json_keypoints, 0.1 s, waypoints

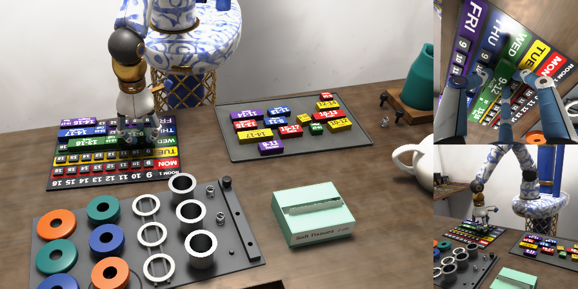R 501 -39 45, -5 -1 -100, 98 17 -5, 33, tips 0 -33 148, 21 9 147, -15 9 148. Base. Camera 1272 171 706, -75 -2 -66, -4 100 1
{"arm": {"points": [507.2, -37.9, 165.0, 475.2, -43.2, 46.5, 527.5, -34.3, 43.9], "thumb": [0.0, -33.3, 147.7], "index": [20.8, 8.7, 146.9], "middle": [-15.5, 8.8, 147.6]}, "base": [0.0, 0.0, 0.000]}

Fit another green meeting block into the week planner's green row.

{"arm": {"points": [507.0, -39.3, 154.5, 476.6, -44.3, 35.8, 525.9, -35.9, 33.4], "thumb": [0.0, -28.9, 146.0], "index": [21.4, 6.8, 146.8], "middle": [-16.4, 6.0, 147.3]}, "base": [0.3, 0.3, 0.000]}
